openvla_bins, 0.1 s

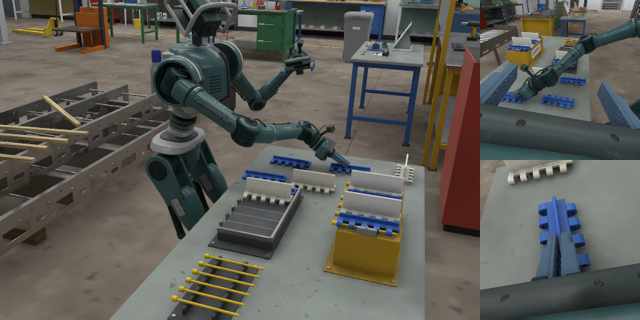R 402 14 1794, 79 61 -2, -30 35 -89, 5. L 241 -377 1985, -16 47 -87, -96 12 25, 110. Base. Camera 709, 2 -93 -37

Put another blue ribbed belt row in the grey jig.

129 124 126 128 128 128 0 128 128 128 128 128 128 255 128 128 128
